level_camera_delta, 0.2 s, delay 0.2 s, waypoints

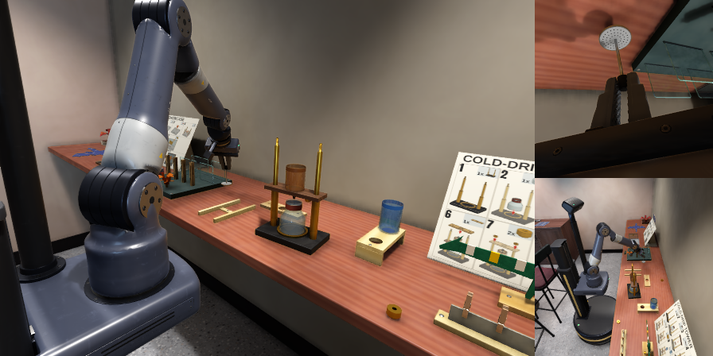R -143 250 1051, 5 82 57, -100 0 9, 11. Base. Camera 360, 1 27 96, 100 -4 0

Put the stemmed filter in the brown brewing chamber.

R548444444500522500497 B500500500
